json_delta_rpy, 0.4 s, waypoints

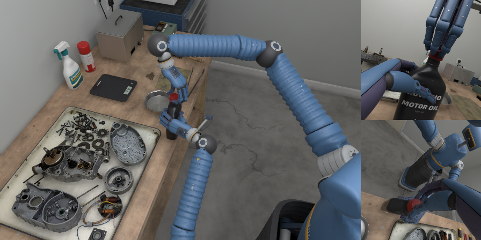R 740 -330 1124, 17 1 -99, -92 35 -16, 36, tips 15 17 145, 24 67 143, 6 68 143, -10 60 137. L 736 -328 1017, 46 -82 -34, -88 -37 -30, 57, tips 16 -7 145, 24 -79 143, 6 -79 143, -10 -78 138. Camera 451 463 1978, 20 -61 -77, -95 -31 0

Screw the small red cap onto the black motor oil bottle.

{"right": {"position": {"x": 5.3, "y": 0.6, "z": -2.5}, "rotation": {"roll": -0.1, "pitch": 1.8, "yaw": 0.1}, "grip": 0.17, "thumb": {"thumb_x": 3.7, "thumb_y": 35.1, "thumb_z": -2.1}, "index": {"index_x": -3.8, "index_y": -23.9, "index_z": -9.0}, "middle": {"middle_x": -0.3, "middle_y": -13.8, "middle_z": -5.7}, "ring": {"ring_x": 0.0, "ring_y": 0.8, "ring_z": 0.1}}, "left": {"position": {"x": 0.9, "y": 0.0, "z": -3.5}, "rotation": {"roll": 0.0, "pitch": 0.3, "yaw": 0.0}, "grip": 0.36, "thumb": {"thumb_x": 1.4, "thumb_y": -49.8, "thumb_z": -3.1}, "index": {"index_x": -3.1, "index_y": 33.1, "index_z": -9.4}, "middle": {"middle_x": -0.6, "middle_y": 19.0, "middle_z": -5.9}, "ring": {"ring_x": 0.2, "ring_y": 10.1, "ring_z": -1.9}}}
